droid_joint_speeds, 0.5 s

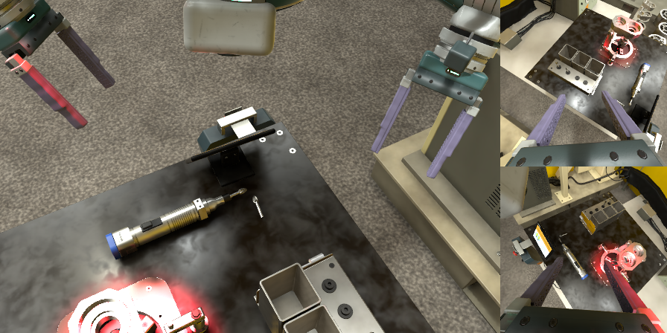R joints 71 54 -49 107 105 -90 135, 337 -128 1072, 5 55 -84, 99 9 12, 80. L joints -24 54 53 142 -98 97 17, 269 311 1030, 53 -17 -83, -17 -98 10, 70. Torso joints 577. Camera 706 227 1553, -55 -18 -81, -31 95 0

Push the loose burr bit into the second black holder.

[0.00, 0.00, 0.00, 0.00, 0.00, 0.00, 0.00, 0.00, 0.39, 0.12, -1.40, -0.35, -0.32, -0.47, 1.07, 0.70, 0.001]
